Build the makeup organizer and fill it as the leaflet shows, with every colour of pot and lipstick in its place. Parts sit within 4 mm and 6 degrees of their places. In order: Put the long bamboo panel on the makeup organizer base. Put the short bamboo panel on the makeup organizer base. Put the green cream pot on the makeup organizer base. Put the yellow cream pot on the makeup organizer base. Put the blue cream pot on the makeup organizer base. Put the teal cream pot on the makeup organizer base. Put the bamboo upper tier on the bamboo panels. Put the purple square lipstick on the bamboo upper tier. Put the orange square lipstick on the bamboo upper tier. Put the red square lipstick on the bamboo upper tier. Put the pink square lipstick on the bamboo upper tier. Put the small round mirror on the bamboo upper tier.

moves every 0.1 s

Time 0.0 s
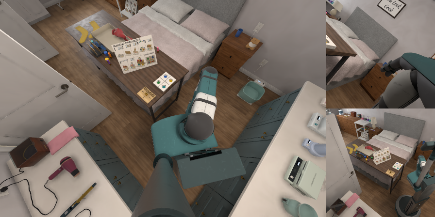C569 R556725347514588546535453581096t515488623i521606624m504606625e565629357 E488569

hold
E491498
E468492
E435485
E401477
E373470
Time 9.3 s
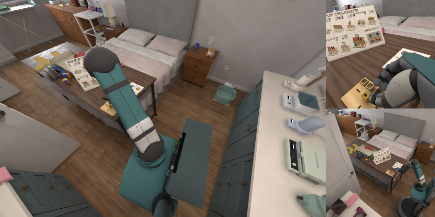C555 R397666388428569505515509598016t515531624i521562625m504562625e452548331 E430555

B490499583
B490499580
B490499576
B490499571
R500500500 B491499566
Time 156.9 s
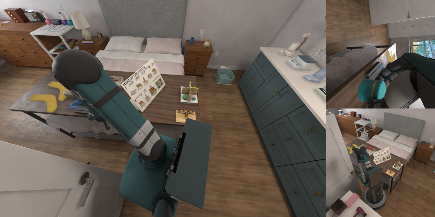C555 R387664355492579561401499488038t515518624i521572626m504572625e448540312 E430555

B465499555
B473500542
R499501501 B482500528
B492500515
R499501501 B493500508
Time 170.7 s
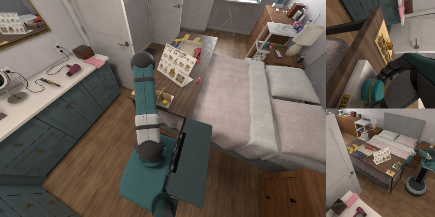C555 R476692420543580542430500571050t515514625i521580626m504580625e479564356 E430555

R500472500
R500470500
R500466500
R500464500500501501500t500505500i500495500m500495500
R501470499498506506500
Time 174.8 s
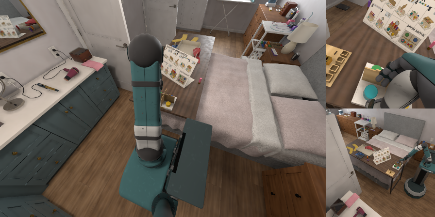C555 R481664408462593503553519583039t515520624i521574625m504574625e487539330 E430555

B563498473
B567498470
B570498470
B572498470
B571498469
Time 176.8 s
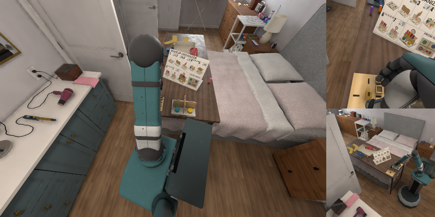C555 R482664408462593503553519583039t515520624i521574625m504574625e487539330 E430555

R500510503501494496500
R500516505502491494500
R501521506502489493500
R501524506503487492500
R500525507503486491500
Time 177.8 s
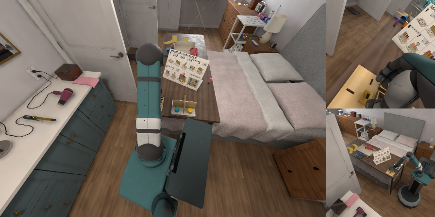C555 R483685414488599500518502598039t515520624i521574625m504574625e487553347 E430555

R500511503502494496500
R500505501
R500502500
R500500500500500500500
hold
R500501500
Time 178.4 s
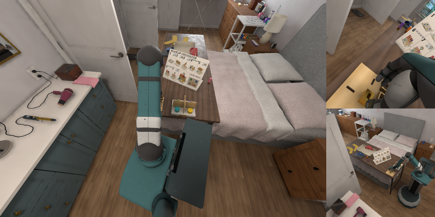C555 R483688415492600501513500599039t515520624i521574625m504574625e487555350 E430555

R500507500
R500513500
R500518500
R500519500
R500517500
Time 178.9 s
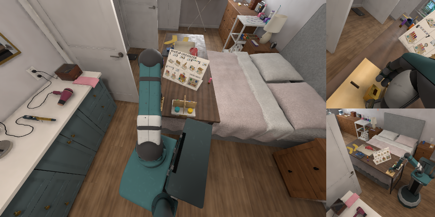C555 R483696415492600501513500599039t515520624i521574625m504574625e487560354 E430555

R500513500
R500508499
hold
hold
R500500500t500505500i500495500m500495500
hold
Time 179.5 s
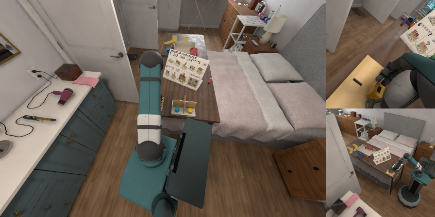C555 R483699415492600501513500599039t515520624i521574625m504574625e487563356 E430555

Rt500505500i500495500m500495500
Rt500504500i500495500m500495500
Rt500504500i500495500m500495500
Rt500504500i500495500m500495500
Rt500504500i500495500m500495500
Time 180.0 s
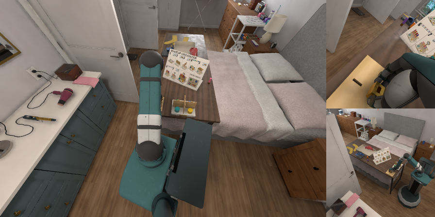C555 R483699415492600501513500599023t515527625i521565626m504565626e487563356 E430555

Rt500502499i500498499m500499499
Rt500507498i500496498m500499499
Rt501513496i500493497m500497498
hold
Ri499492498m500496499
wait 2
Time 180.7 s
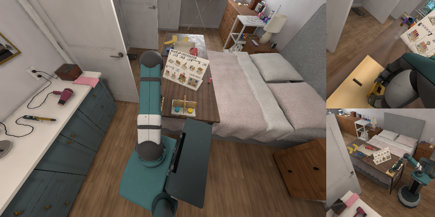C555 R483699415492600501513500599021t515528624i521564625m504565625e487563356 E430555

R500490500i500492498
R500480500
R498469499
R495460499500499500500
R492452498500498500500
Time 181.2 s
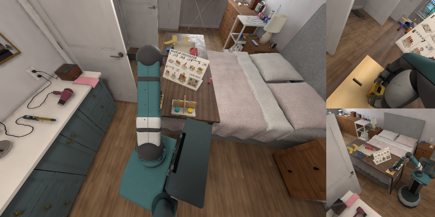C555 R482685414492600501512500599021t515528624i521564625m504565625e486555349 E430555

R490448497500498500500
R489447497500498500500
R490450498499498500500
R492461498499498500500
R494473498
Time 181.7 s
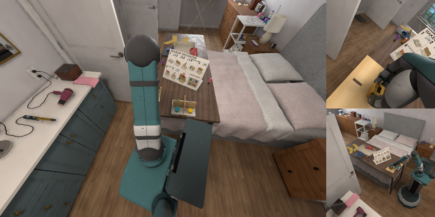C555 R478662413492600501509500600021t515528624i521564625m504565625e485540331 E430555

R496487499500499500500
R498495500
hold
hold
hold
B505500500
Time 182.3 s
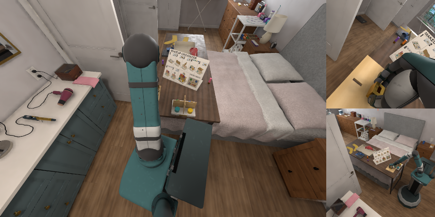C555 R477659413492600501508500600021t515528624i521564625m504565625e484538328 E430555

B514500500
B525500500
B535500499
B543500499
B551500499
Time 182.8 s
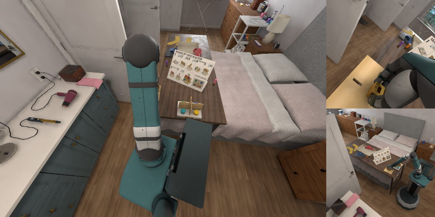C555 R476659413492600501508500600021t515528624i521564625m504565625e486538327 E430555

B558500499
B564500498
B569500498
B572500498
B573500498
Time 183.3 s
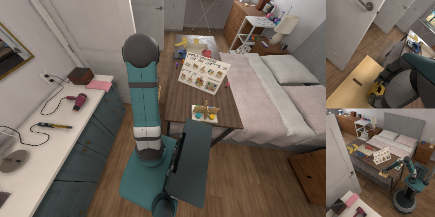C555 R477659413492600501508500600021t515528624i521564625m504565625e484538328 E430555

B572500498
B569500498
B566500498
B561500499
Rm500495498 B555500499
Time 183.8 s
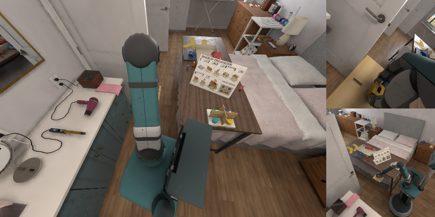C555 R477659413492600501508500600021t515528624i521564625m504565625e487538327 E430555

B547500499
B538500499
B529500499
B519500500
B509500500
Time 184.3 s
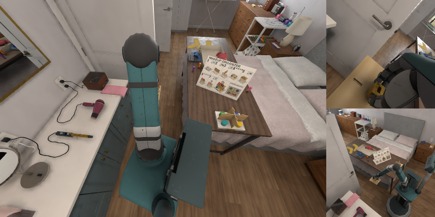C555 R477659413492600501508500600021t515528624i521564625m504565625e485538328 E430555

B503500498
B502500493
B504500486
B507500479
R500500501 B509500473
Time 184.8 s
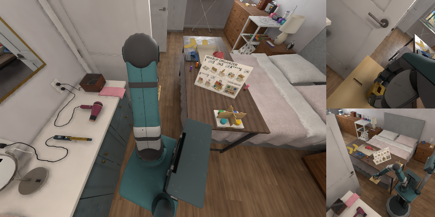C555 R477659413492600501508500600021t515528624i521564625m504565625e484538328 E430555

B511500468
R501500500 B513499462
B515499456
B517499451
B518499446
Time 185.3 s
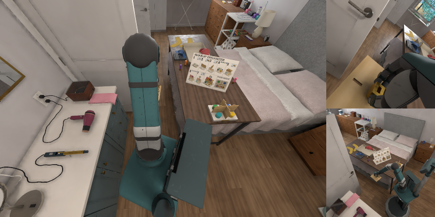C555 R477659413492600501508500600021t515528624i521564625m504565625e484538328 E430555

B520499441
B522499436
B524498432
B525498428
R501500500 B526498425
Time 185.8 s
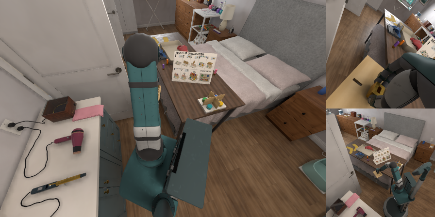C555 R477659413492600501508500600021t515528624i521564625m504565625e485538327 E430555

B527498423
B528498419
B528497416
R501499501 B529497414
B530497414
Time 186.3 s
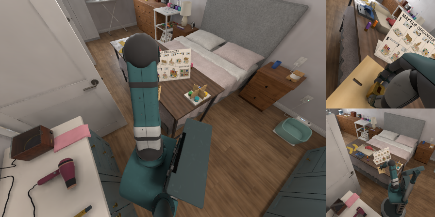C555 R477659413492600501508500600021t515528624i521564625m504565625e484538327 E430555

B531497414
R500500500500500500500 B531497411
B531497411
B531497411
B530497412
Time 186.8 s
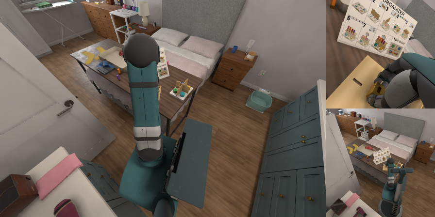C555 R477659413492600501508500600021t515528624i521564625m504565625e485538327 E430555

B530497412
B530497414
B529497416
B528497419
B527497421
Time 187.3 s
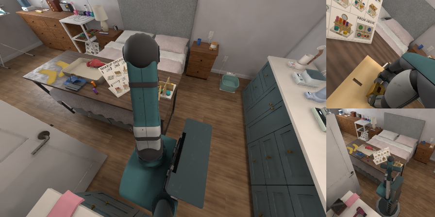C555 R477659413492600501508500600021t515528624i521564625m504565625e485538327 E430555

B526497424
B525497428
B524497432
R500500500 B523498436
B521498440
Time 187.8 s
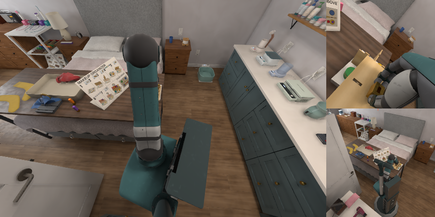C555 R477659413492600501508500600021t515528624i521564625m504565625e485538327 E430555

B519498445
B517498449
R500499499 B515498455
Rt500511498m501495498 B514498460
B512498465
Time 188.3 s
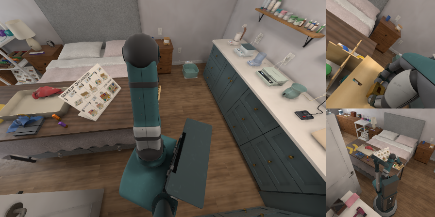C555 R477659413492600501508500600021t515528624i521564625m504565625e485538328 E430555

B510498471
B508499477
B506499482
R499500500 B503499488
hold
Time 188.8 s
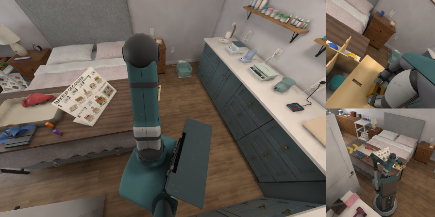C555 R477659413492600501508500600021t515528624i521564625m505565625e485538328 E430555

hold
R492500508500498500500 B500500500
R482502517499495499500
R473503526499493498500
R468503530499492498500
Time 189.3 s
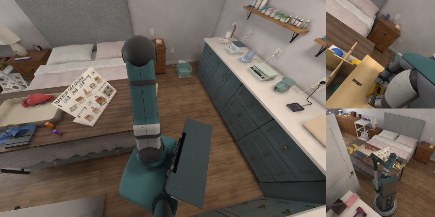C555 R469660420493600499500501600021t515528624i521564625m505565625e482541332 E430555

R472502526500493499500
R479502519500495499500
R489500509t502512497
R495499503
R499499500
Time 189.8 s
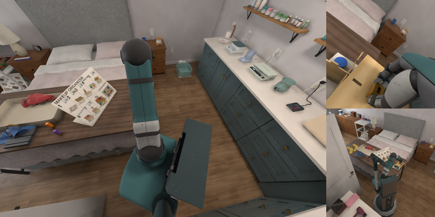C555 R462661427494600498494502600021t515528624i521564625m505564625e479545338 E430555

hold
R498500500
R489502504500498500500
R478504508500495500500
R472506510500494499500
R470505511500494500500
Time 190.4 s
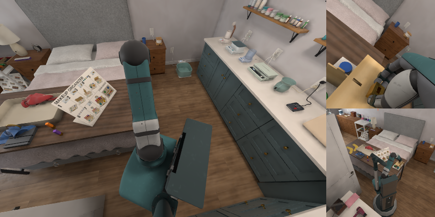C555 R454662430495600498489502599021t515528624i521564625m505564625e476548341 E430555

R470505510500494500500
R472505509501495500500
R482509506501497500500
R493512502
R498508500
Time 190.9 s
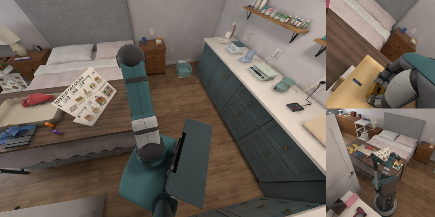C555 R444666434495600498482502598021t516528624i521564625m505564625e471553345 E430555

R499503499
hold
hold
R501502500
R501505500500499499500
